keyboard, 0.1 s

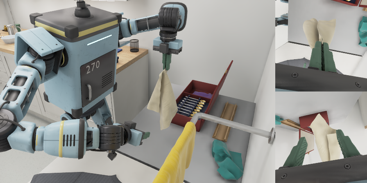R -6 558 636, 45 54 72, -85 1 52, 60. L 116 366 834, 0 100 1, 86 1 -52, 2. Base. Camera 750, -1 50 86, 100 2 0

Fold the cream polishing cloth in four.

L> x2
